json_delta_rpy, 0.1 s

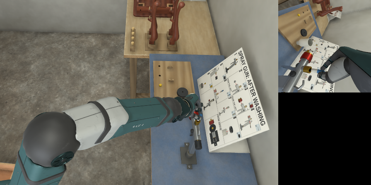R 475 -471 1072, -8 -62 -78, 99 -13 0, 0, tips 15 37 124, 16 57 126, 7 45 65. Base. Camera 38 -293 1831, 55 7 -83, 16 -99 2

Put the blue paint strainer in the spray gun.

{"arm": {"position": {"x": 0.0, "y": -0.4, "z": -3.9}, "rotation": {"roll": -0.2, "pitch": -0.2, "yaw": 0.0}}}
